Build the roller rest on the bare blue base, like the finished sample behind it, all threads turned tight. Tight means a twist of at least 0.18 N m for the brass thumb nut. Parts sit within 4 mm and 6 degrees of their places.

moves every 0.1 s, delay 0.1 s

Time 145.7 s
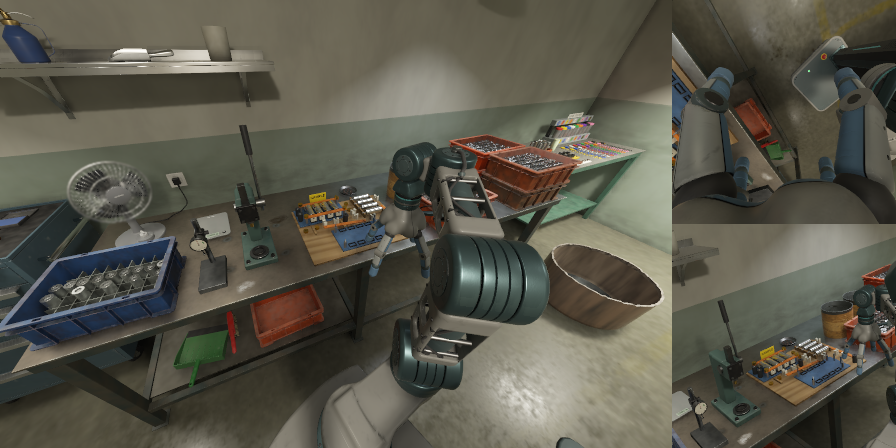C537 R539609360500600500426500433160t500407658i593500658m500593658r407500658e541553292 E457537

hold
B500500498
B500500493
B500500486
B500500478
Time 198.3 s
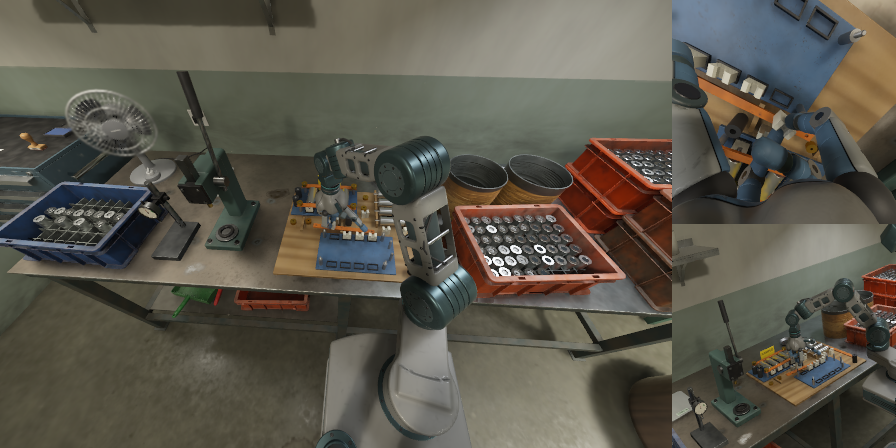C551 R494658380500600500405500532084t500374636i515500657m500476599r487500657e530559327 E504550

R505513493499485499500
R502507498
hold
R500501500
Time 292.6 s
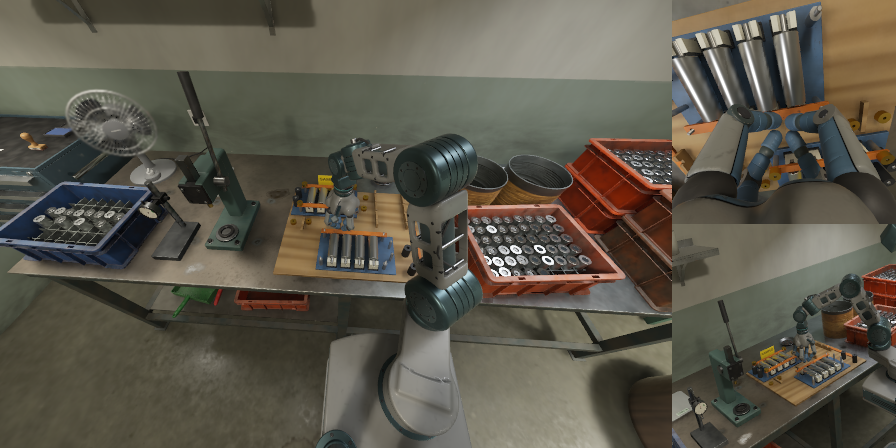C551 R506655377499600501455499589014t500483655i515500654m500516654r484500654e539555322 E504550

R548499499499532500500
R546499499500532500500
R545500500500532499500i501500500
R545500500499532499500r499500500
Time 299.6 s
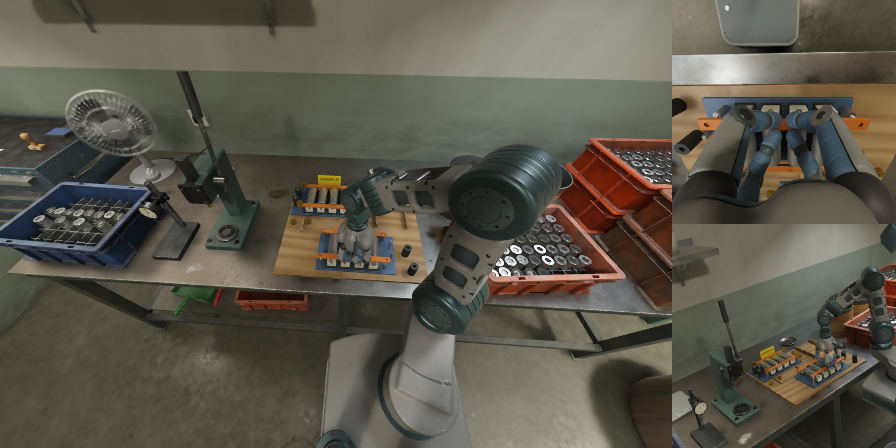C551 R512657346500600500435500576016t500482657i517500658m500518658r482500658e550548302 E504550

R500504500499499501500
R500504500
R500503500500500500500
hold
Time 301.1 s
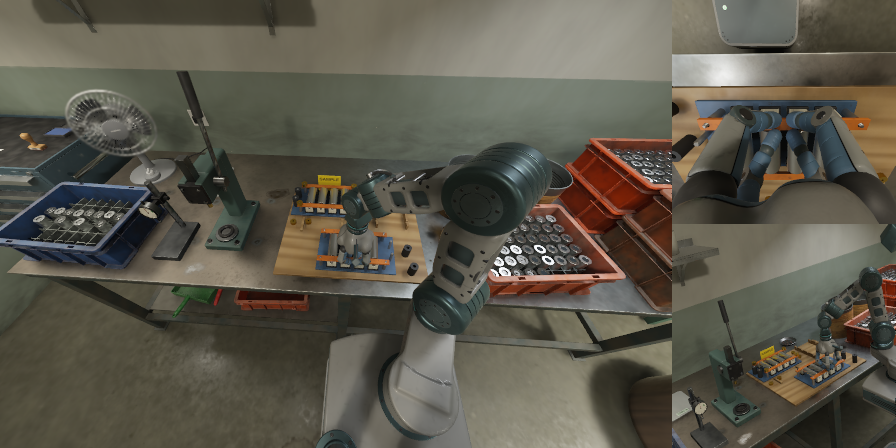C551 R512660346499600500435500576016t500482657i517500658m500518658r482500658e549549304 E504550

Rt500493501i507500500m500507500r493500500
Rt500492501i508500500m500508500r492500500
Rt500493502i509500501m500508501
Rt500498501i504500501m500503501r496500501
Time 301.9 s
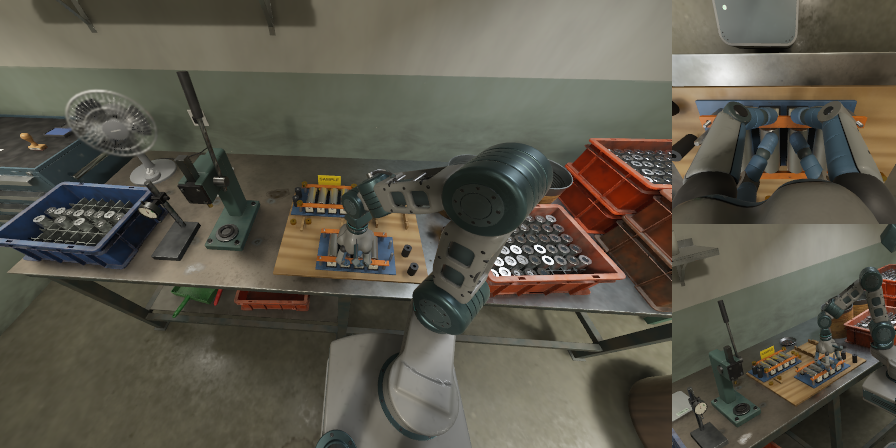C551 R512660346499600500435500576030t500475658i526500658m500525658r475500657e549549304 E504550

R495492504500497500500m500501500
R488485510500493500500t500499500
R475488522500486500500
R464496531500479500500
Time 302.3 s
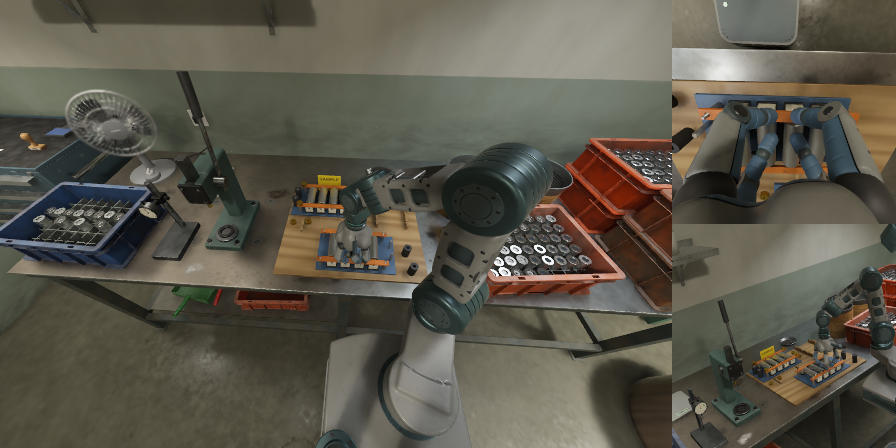C550 R509656349499600500430499571031t500475658i525500658m500525658r475500657e546549306 E504550

R458501537500474500500
R458501537501471500500
R460500536501469500500
R461500535501469500500
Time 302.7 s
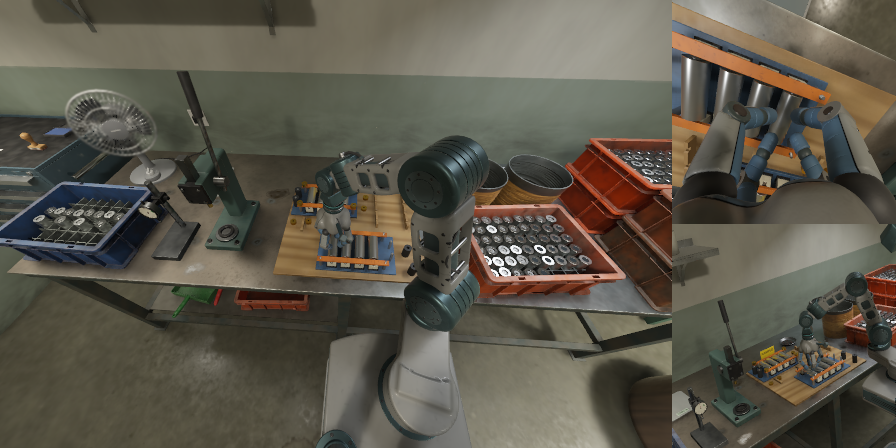C551 R492656364499600499408500538032t500474658i525500658m500525658r475500657e531555319 E504550

R461500534501468500500
R461500533501468500500
R460500534501469501500
R459501536501469501500
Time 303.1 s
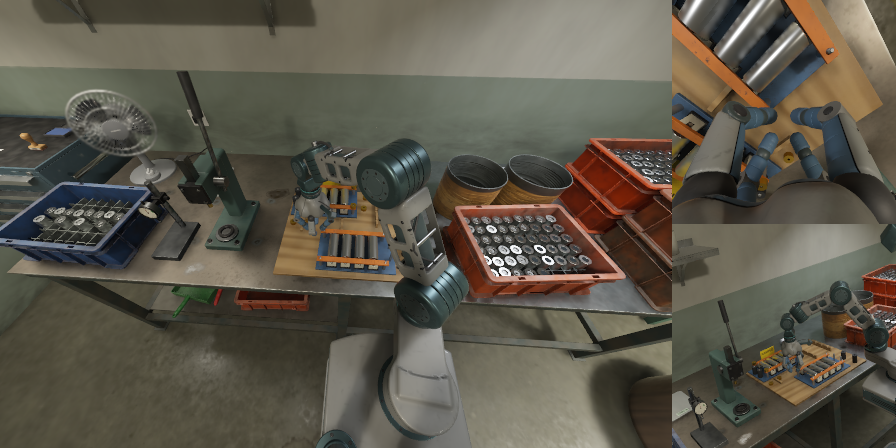C551 R477656377500600499400500498032t500474658i525500658m500525658r475500657e520561328 E504550

R459504537502471500500
R460510534502474500500
R471520525501480500500
R484526515501486501500
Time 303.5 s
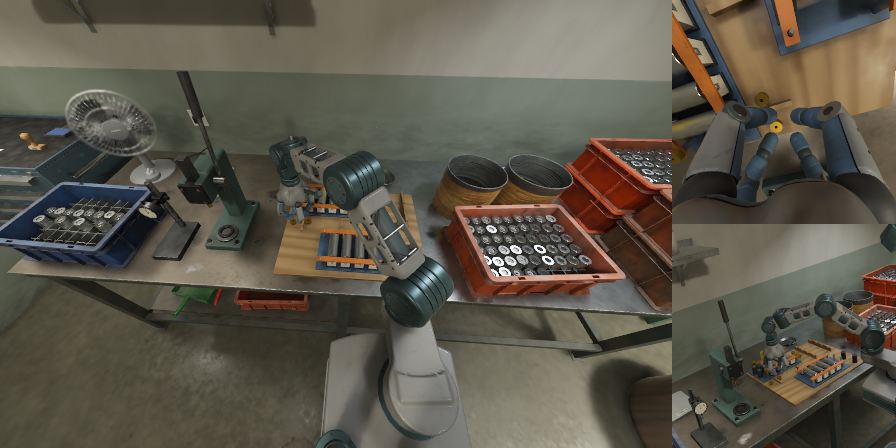C551 R460658392500600499410500457032t500474658i525500658m500525658r475500657e505575339 E504550

R494519506501493501500
R499509502
hold
R500501500
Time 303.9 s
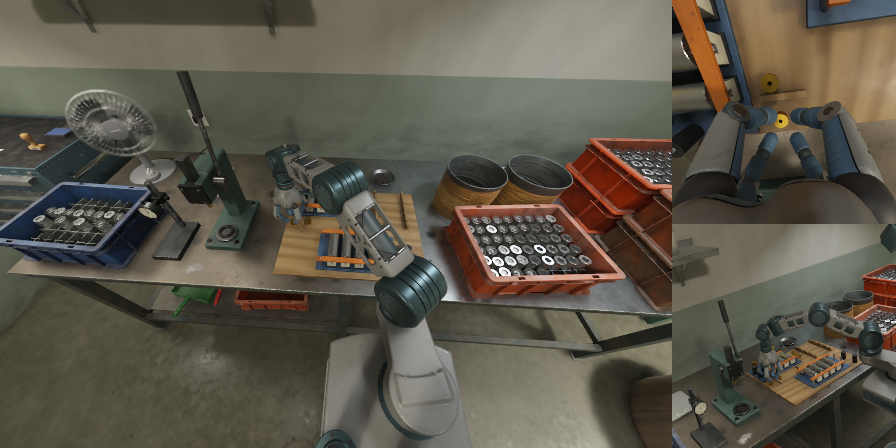C551 R456666396500600500416500445032t500474658i525500658m500525658r475500657e500582342 E504550

R500500500
hold
hold
R498508503
R496515505
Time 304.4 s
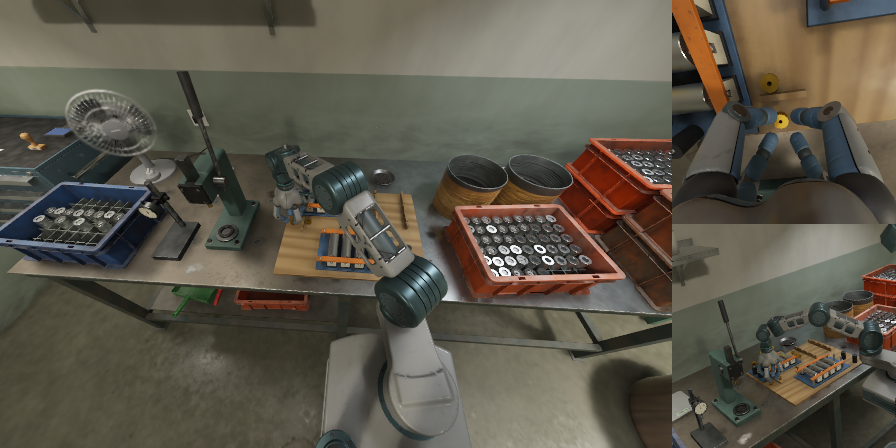C551 R455666396500600500416500445032t500474658i525500658m500525658r475500657e500582342 E504550

R496517504
R499513502
R501507500
hold
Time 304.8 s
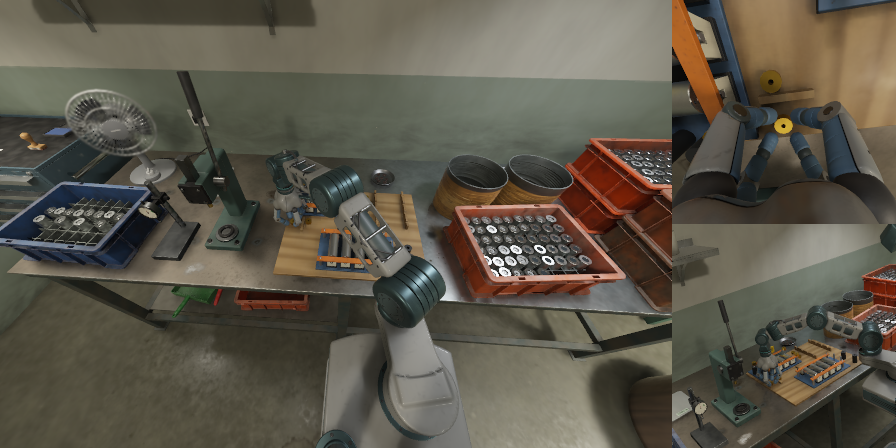C551 R454673397500600500416500445032t500474658i525500658m500525658r475500657e498586344 E504550

hold
R500500500
Rt500506500i495500500m500494500r504500501
hold
Rt500506500i495500500
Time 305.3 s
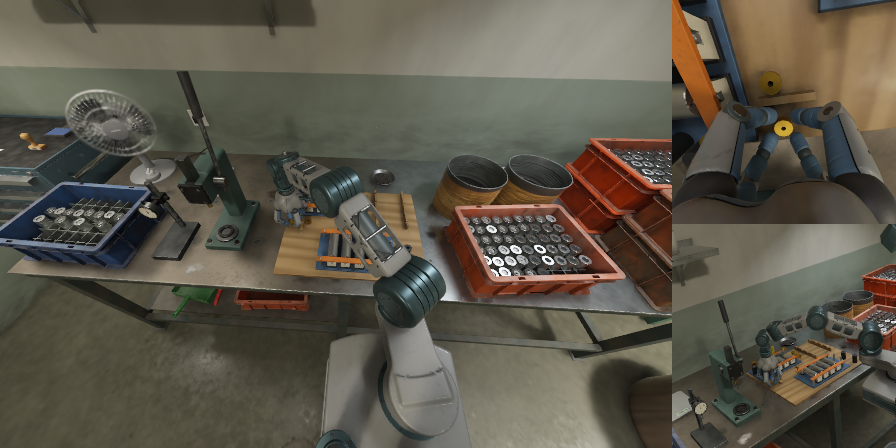C551 R454673397500600500416500445027t500477658i523500658m500523658r476500657e498586344 E504550

Rt500506500i495500500m500494500r506500500
Rt500501500i495500500m500499500r506500500
Rt500502499i498500499m500497499r502500499
Rt500508496i490500495m500489494r510500495
Rt500514493i482500490m500480490r518500490
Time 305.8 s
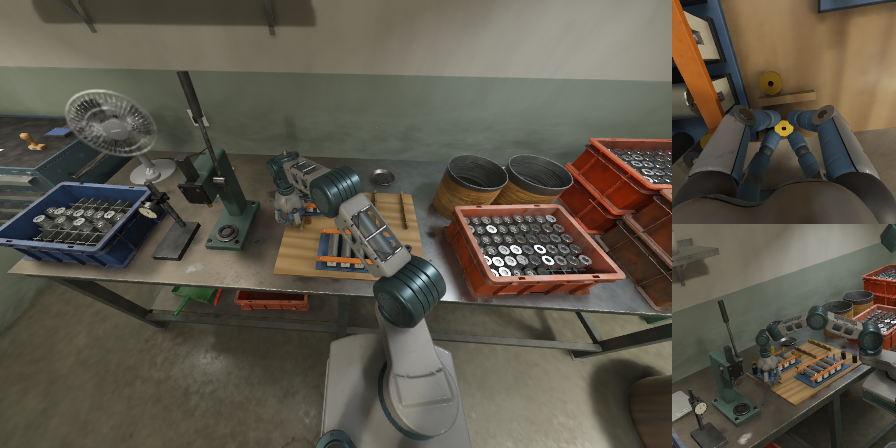C551 R454673397500600500416500445021t500480658i520500658m500521658r480500659e498586344 E504550

R501498500500499500500t500517491i477500487m500476486r523500486
R504490497500496500500
R510481494500491500500t500515492r522500488
R523477486500483500500
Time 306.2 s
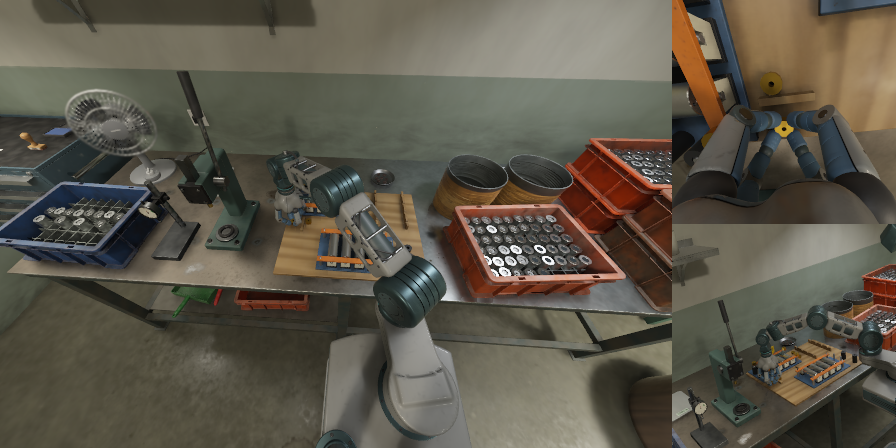C551 R456670396500600500419500442018t500482657i518500657m500519657r481500657e501583343 E504550

R535477480500474500500m500477487
R542477476500467500500e541470481
R543477475500464499500
R543478474499464499500
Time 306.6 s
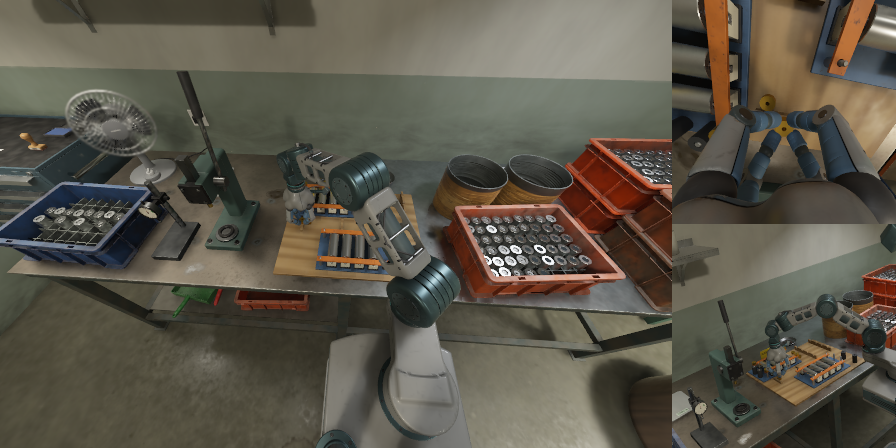C551 R470661388500600501448501415018t500482657i518500657m500519657r481500657e516570334 E504550

R540480475499467500500
R533489481499475500500
R524500487499484499500
R512505493499492499500
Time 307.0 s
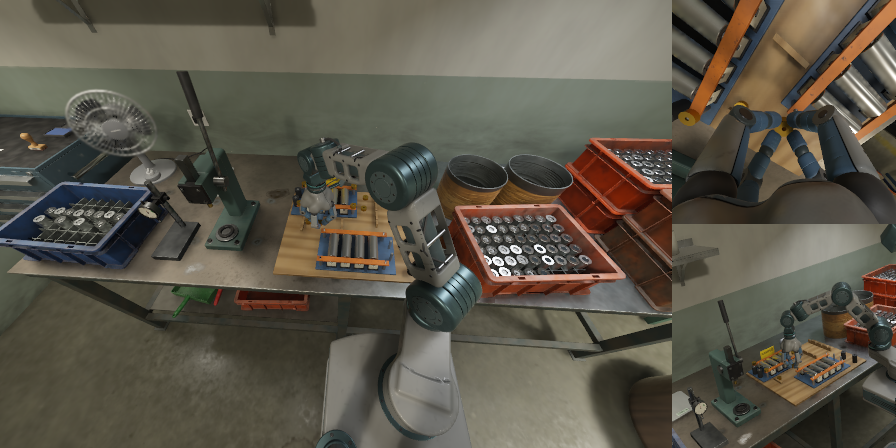C550 R485654379499600501487501401018t500482657i518500657m500519657r481500657e529562327 E504550

R503504498
R500502500
hold
hold
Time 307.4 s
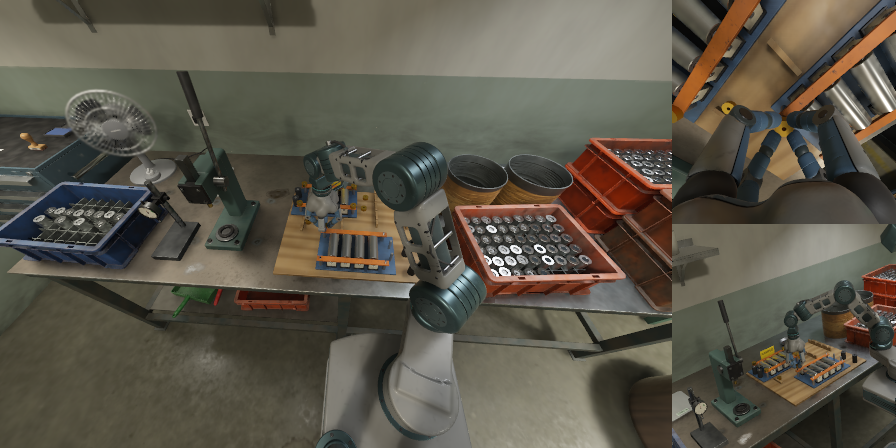C551 R487656378500600500492500400018t500482657i518500657m500519657r481500657e529562327 E504550

hold
hold
R500502500
R500504499
R501505499
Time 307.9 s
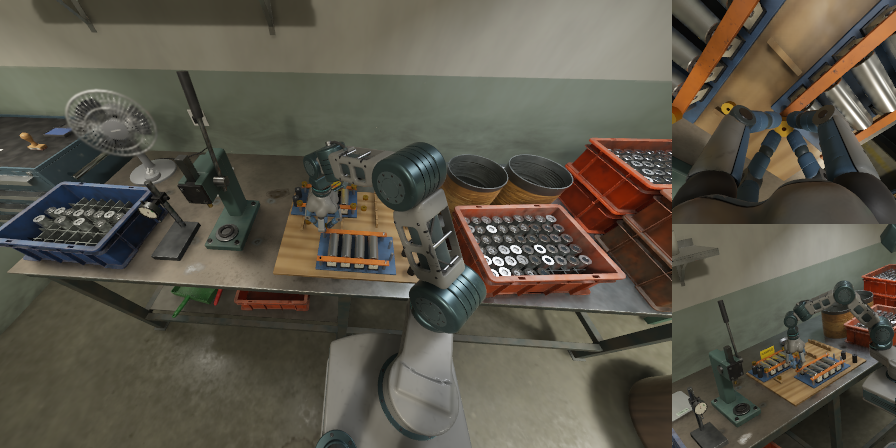C551 R487657378500600500492500400018t500482657i518500657m500519657r481500657e529562327 E504550

R501506500
R500507500
R500506500
R500503500
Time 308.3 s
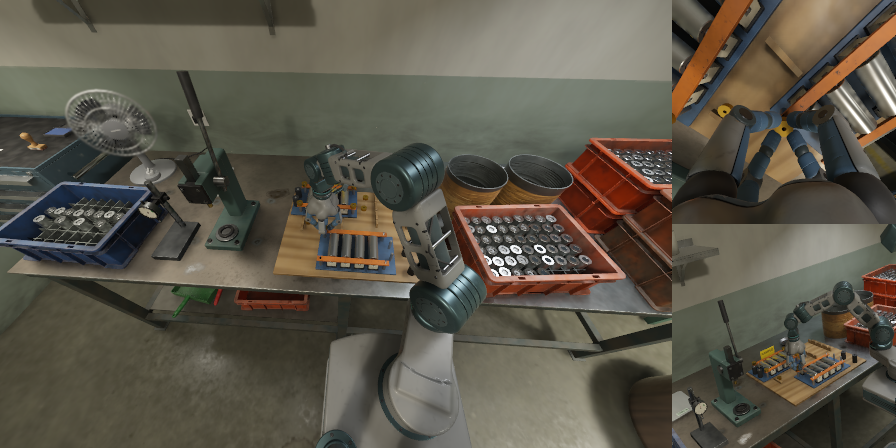C551 R487660378500600500492500400018t500482657i518500657m500519657r481500657e529563327 E504550

hold
hold
R500500499500509500500
R500500500500520500500
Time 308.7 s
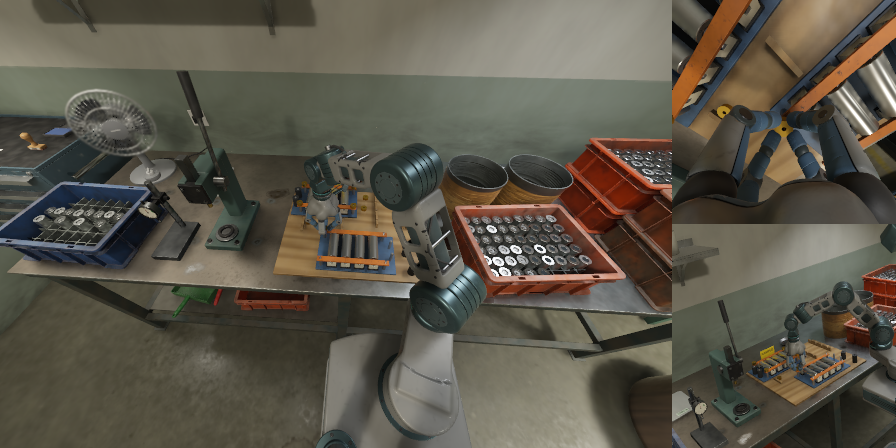C551 R487660378500600500487500401018t500482657i518500657m500519657r481500657e529563328 E504550

R500500500500535500500
R500500500500549500500
R500500500500557500500
R500500500500559500500
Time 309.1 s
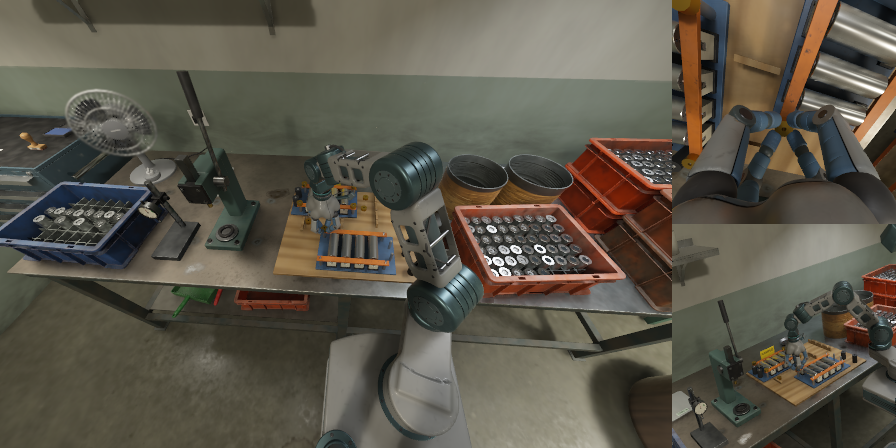C551 R487660378500600500438500422018t500482657i518500657m500519657r481500657e528562328 E504550

R500500500500558500500
R500500500500558500500
R500500500500558500500
R500500500500558500500e500500500
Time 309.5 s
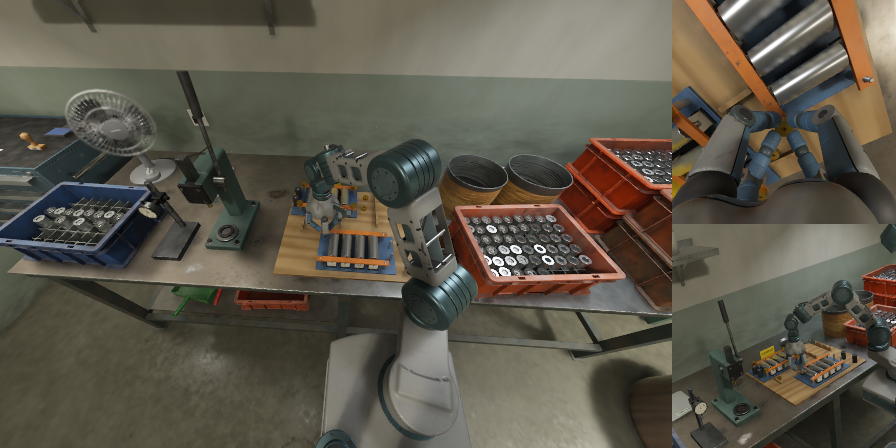C551 R487660378500600500400500496018t500482657i518500657m500519657r481500657e527561328 E504550

R500500500500558500500
R500500500500559500500
R500500500500559500500
R500500500500558500500
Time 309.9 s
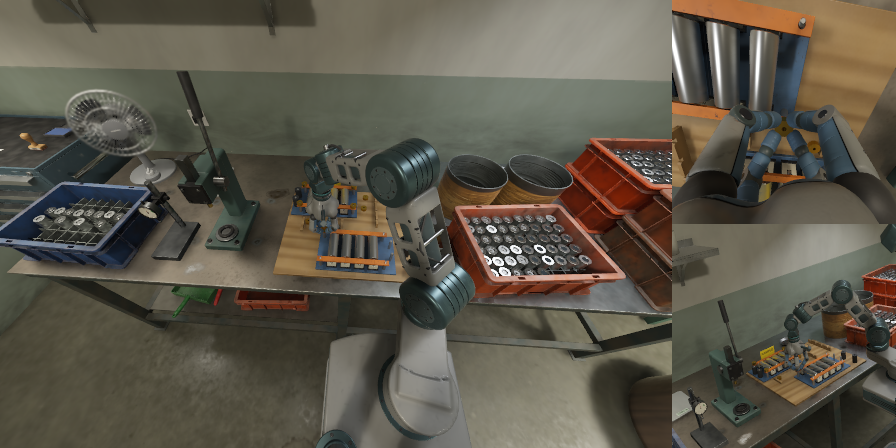C551 R487660378500600500440500580018t500482657i518500657m500519657r481500657e526560327 E504550

R500500500500558500500
R500500500500558500500
R501500500500558501500
R501500500500558501500
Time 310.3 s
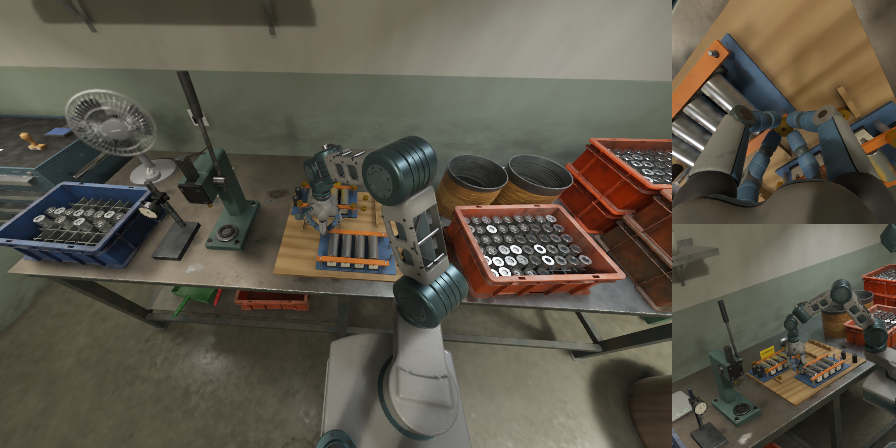C551 R487660378500600500511500599018t500482657i518500657m500519657r481500657e525559327 E504550

R501500500500558500500
R500500500500559500500
R501500500500559500500
R501500500500558500500e499499500
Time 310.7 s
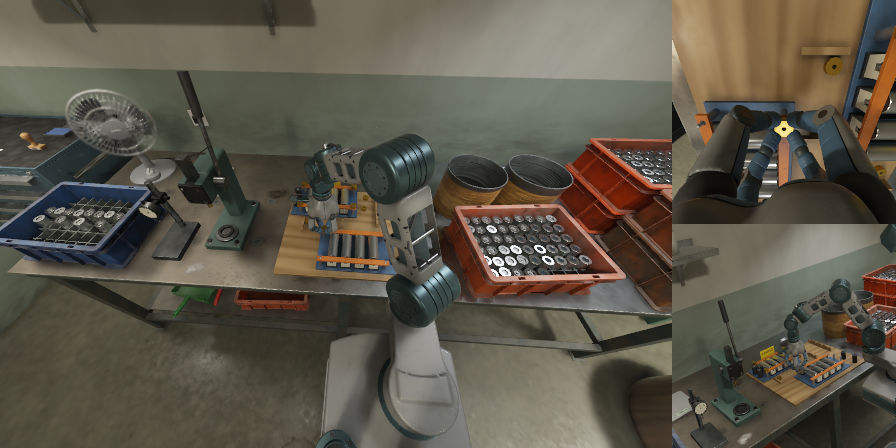C551 R487660378500600500588500547018t500482657i518500657m500519657r481500657e523558327 E504550

R501500500500558500500
R501500500500558500500
R500500500500558500500
R500500500500555500500
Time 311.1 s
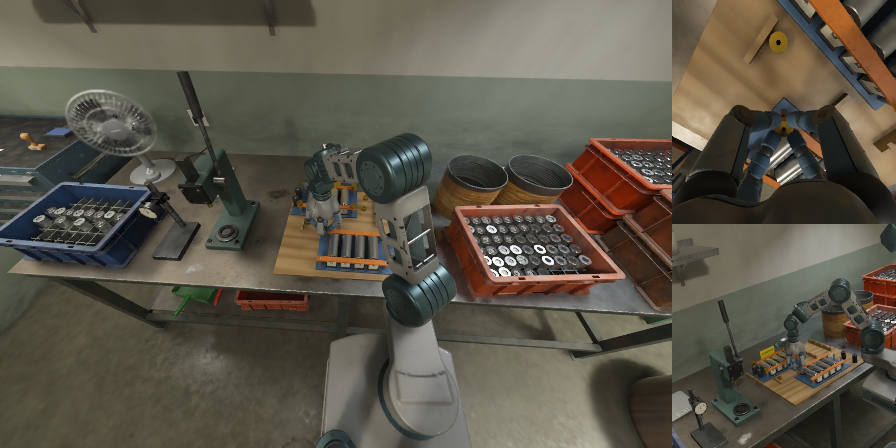C551 R487660378500600500597500475018t500482657i518500657m500519657r481500657e522558327 E504550

R500499499500535500500
R500499499500513500500
hold
hold
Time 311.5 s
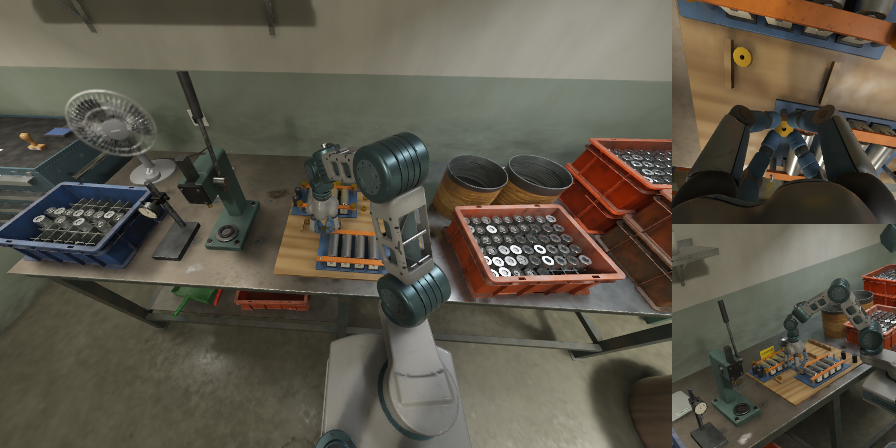C551 R487660378500600500578500437018t500482657i518500657m500519657r481500657e520557326 E504550

R501500500500499500500t500511495i483500491m501482491r516500492
R501500500500498500500t500504498i494500497m500494497r506500497
R501499500500497500500t500499500i501500500m500501500r499500500
R500500500500493500500t500497500i503500500m500503500r497500500
R500500500500474500500t500495500i505500500m500505500r495500500
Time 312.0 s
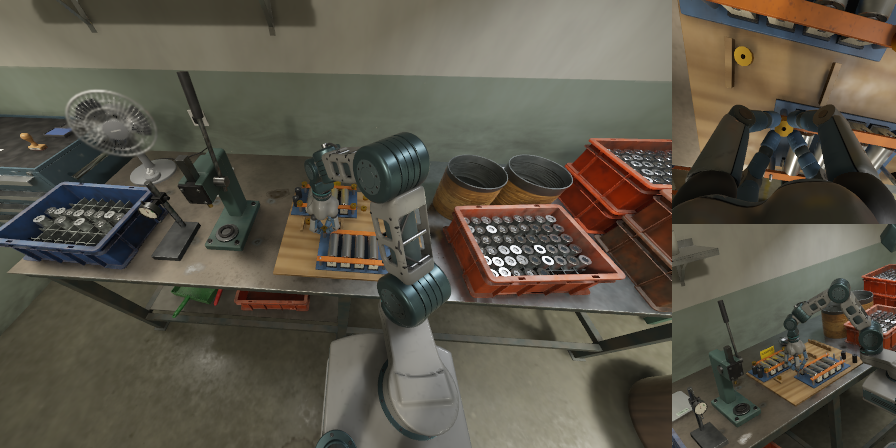C551 R487660378500600500580500440021t500480658i520500657m500520658r479500658e520557326 E504550

R500500500500453500500t500494500i506500500m500506500r494500500
R500500500500442500500m500504500
R500500500500440500500t500498500i502500500r498500500
R500500499500440500500
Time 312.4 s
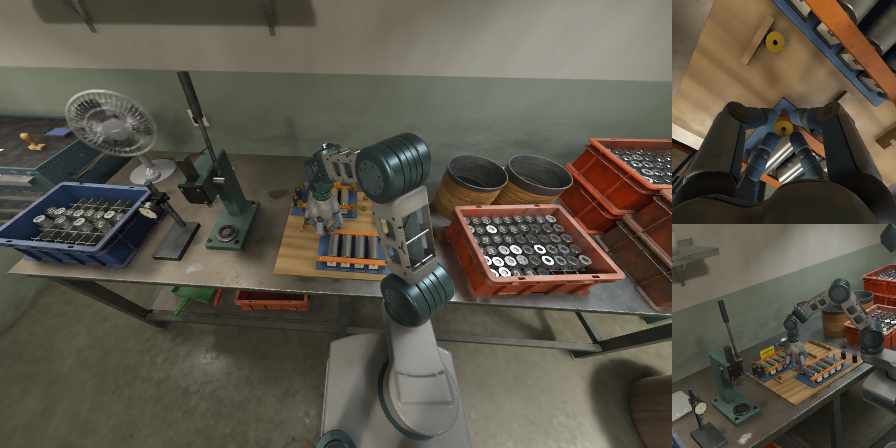C551 R487660378500600500600500504032t500474658i525500657m500526658r474500658e522558327 E504550

R500500500500441500500r501500500
R500499500500441500500
R500499500500441500500e507504501
R501500500500440500500
